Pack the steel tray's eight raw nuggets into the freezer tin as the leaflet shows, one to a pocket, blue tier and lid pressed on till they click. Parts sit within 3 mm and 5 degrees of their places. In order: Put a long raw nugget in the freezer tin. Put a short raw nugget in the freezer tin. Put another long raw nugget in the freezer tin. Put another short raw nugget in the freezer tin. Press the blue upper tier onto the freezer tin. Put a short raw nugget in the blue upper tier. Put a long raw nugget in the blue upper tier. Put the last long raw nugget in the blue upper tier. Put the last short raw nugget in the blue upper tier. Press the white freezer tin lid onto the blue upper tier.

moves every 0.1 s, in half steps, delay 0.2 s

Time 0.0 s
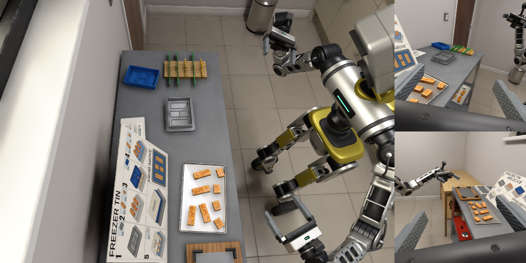C561 R592674431483507402406471514110e629737485 L582702300456507589589508544110e665726282

hold
R484504503502504498500
R459508509504510494500
R431514515507516488500
R406520521509520485500
R392524522511524481500
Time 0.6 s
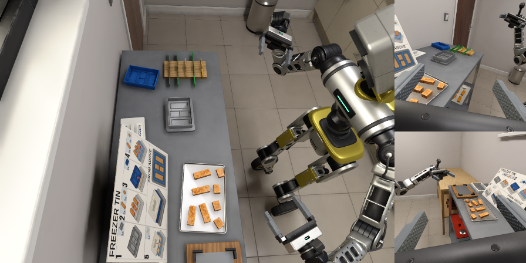C561 R586676432478510403405473518110e628736486 L582702300456507589589508544110e665726282

R388526522511526481500
R386524517511528483500
R387524511513528483500
R385526505513528481500
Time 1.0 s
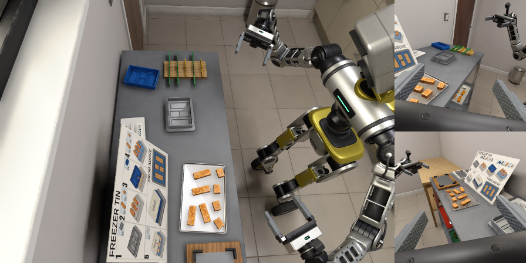C561 R562681437464521409407484533110e624729493 L582702300455507589589508544110e665726282

R386526499511528481500
R388524490511528483500
R391526480511528483500
R396528468511528483500e433444491
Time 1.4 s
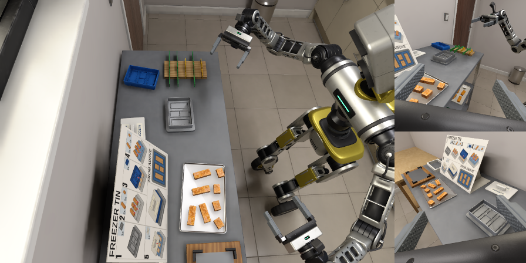C561 R538687437451536420413493550110e616717500 L582702300455507589589508544110e665726282

R403528459511526483500e423470464
R410530445511526483500e416488439
R419530434509526483460e418498424
R432532423509524485460
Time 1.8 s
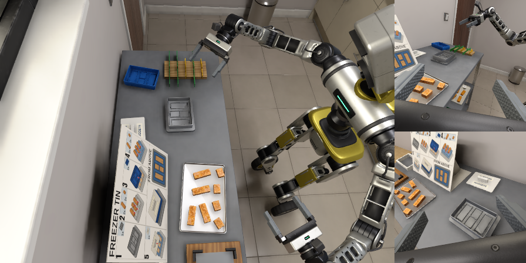C561 R516693430443550434424499565110e601706498 L582702300455507589589508544110e665726282

R444534414511522485460
R457534404511522487467
R470534399509520487500
R484536398507520486500
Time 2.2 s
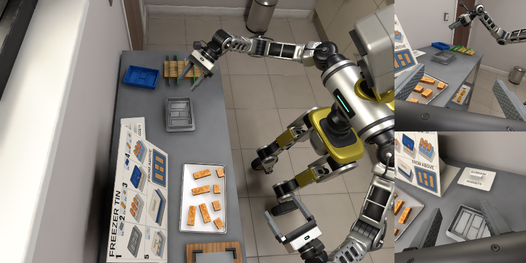C561 R501700413440562449436502577046e585705480 L582702300455507589589508544110e665726282

R494538397507518488500
R506540398507516490500
R514544401507516488500
R523546403507516490500
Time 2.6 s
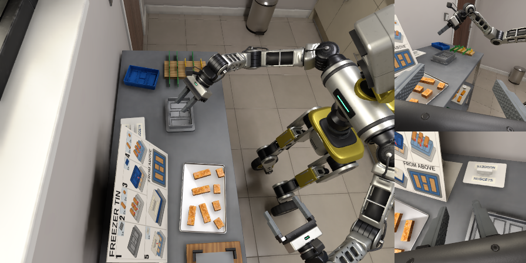C561 R498710388440571463449503586038e575704456 L582702300455507589589508544110e665726282

R531548408507514490500
R539552413507512492500
R542556417505510492500e502498442
R546562421505508492500e502490452
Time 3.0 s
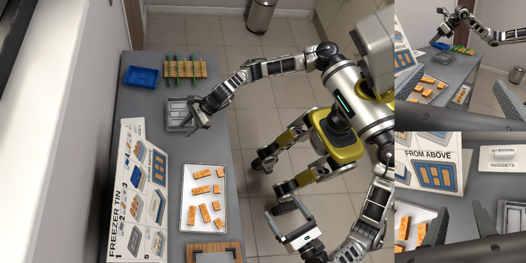C561 R503719371442576472458502591038e574705443 L582702300456507589589508544110e665726282

R548564425502508494500e503492454
R551568430502506494500e508498452
R551570434502506494500e510496453
R544560445502506496500e511498457
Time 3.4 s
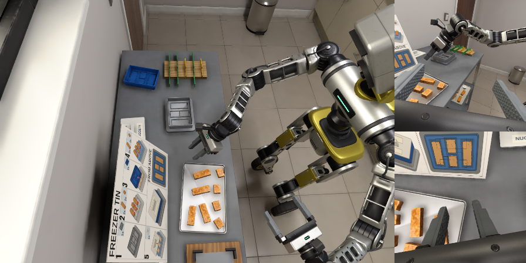C561 R514733353444580478465501594038e574704431 L582702300456507589589508544110e665726282

R533544460e509498467
R522526476500502498500e506496480
R509510491500500498500
hold
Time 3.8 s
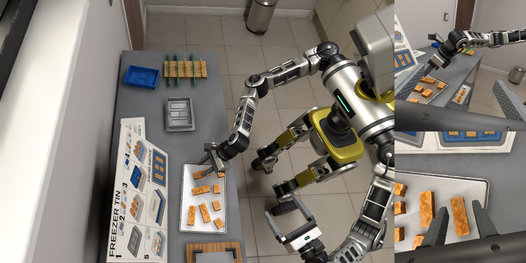C561 R522745342445582482468500595038e577703420 L582702300456507589589508544110e665726282

hold
R500504500
R500524498
R500542496
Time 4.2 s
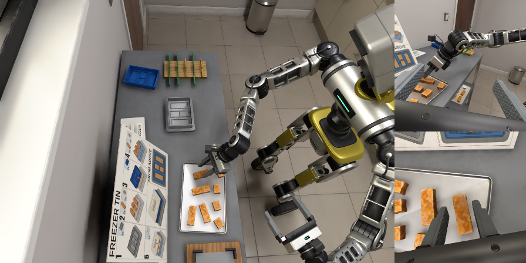C561 R523746342446582482468500595038e577703420 L582702300456507589589508544110e665726282

R500538496
R500522498
R500510500
R500504502500502500500
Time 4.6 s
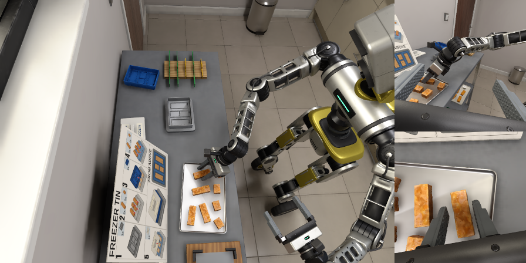C561 R523753341446582482468500595038e579706419 L582702300456507589589508544110e665726282

hold
R500500500500500500462
hold
hold
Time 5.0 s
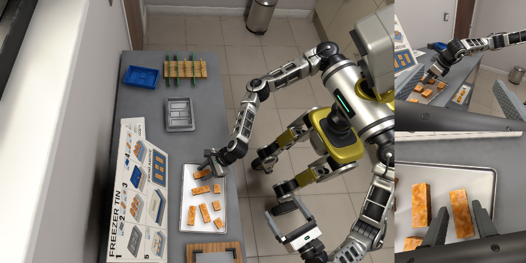C561 R523754342446582482469500595038e579706419 L582702300456507589589508544110e665726282

hold
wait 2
R500476502
R497452508
R487448539500502500500
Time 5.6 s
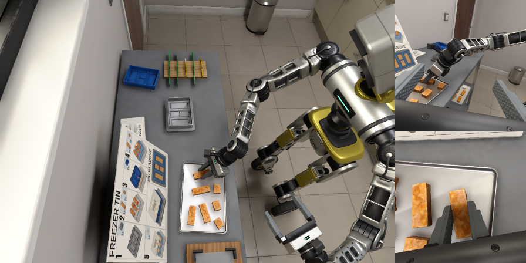C561 R523753342446582482468500595024e579706419 L582702300456507589589508544110e665726282

R476460574500506500500
R469472596500508500500
R466482604500508500500
R466486606500508500500
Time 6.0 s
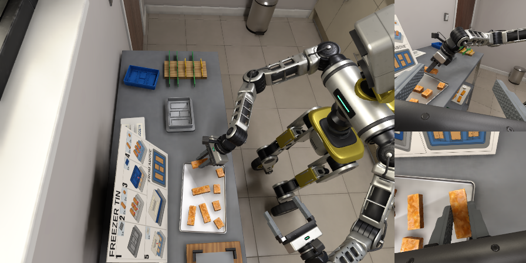C561 R519743353445582483471500596024e575703427 L582702300456507589589508544110e665726282

R466488606500508498500
R466492606500508498500
R466496606500508500500
R464498606502508500500
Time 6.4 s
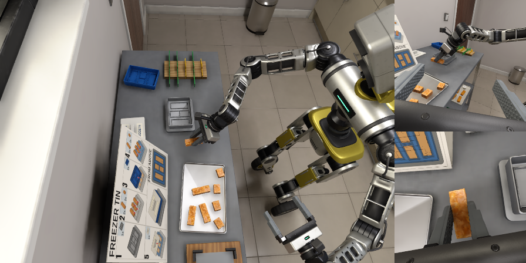C561 R511740379444582487478501597024e573702451 L582702300456507589589508544110e665726282

R464498606500508500500
R466502606500508500500
R466504606500508500500
R466508604502508500500
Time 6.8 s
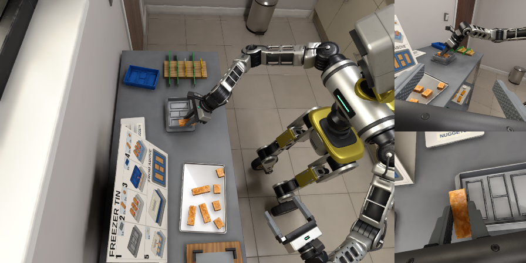C561 R503740402444582490483500599024e576701466 L582702300456507589589508544110e665726282

R468508600500508500500
R474506580500506500500
R481504559500506500500
R490502529
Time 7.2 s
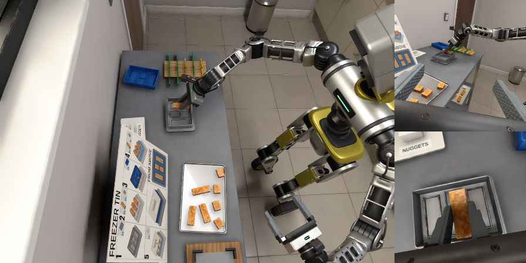C561 R497741422443582493488500599024e580700474 L582702300456507589589508544110e665726282

R497500510
R500500500
hold
R500504498
R500526498
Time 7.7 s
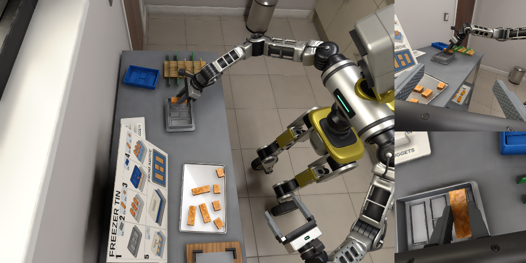C561 R495741427443582494490500600024e581699478 L582702300456507589589508544110e665726282

R502546496
R502542496
R500524498500500500510
R500510500500500500507
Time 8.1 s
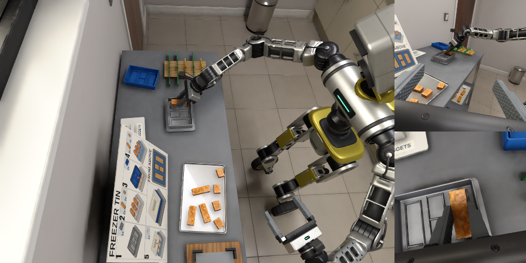C561 R496747427443582494490500600024e581701477 L582702300456507589589508544110e665726282

hold
hold
hold
hold
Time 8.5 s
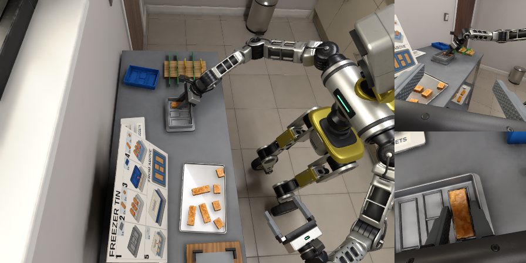C561 R496750426443582494490500600031e582703476 L582702300456507589589508544110e665726282

R500470502
R500440502
R498426500
R500436498
R500462500
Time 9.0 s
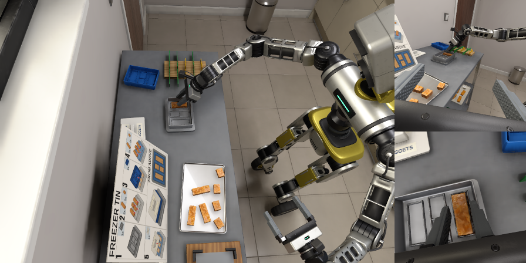C561 R496742427443582494490500600031e581700477 L582702300456507589589508544110e665726282

R500486500
hold
hold
B501500500
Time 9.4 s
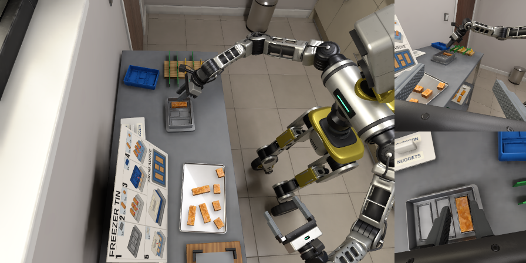C561 R496735426443582494490500600031e580697478 L582702300456507589589508544110e665726282

B509500500
B522500500
B537500500
B549500501
B556500501
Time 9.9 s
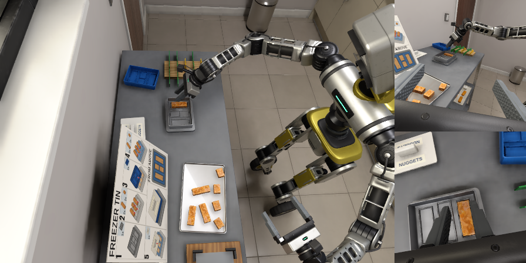C561 R490734425443582494490500600031e572697475 L576702298455507589589508544110e657726279

B556500501
B551500500
B541500500
B527500500
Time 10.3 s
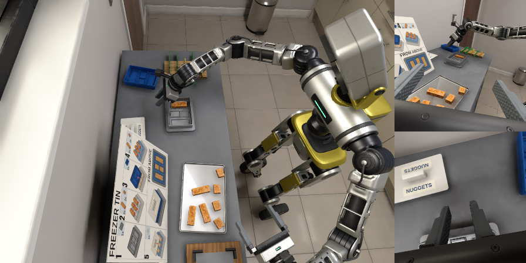C561 R469735418443582494490500599031e554697469 L556702292455507589589508544110e640726274

B512500501
B501500510
B498500526
L502500498 B499500538
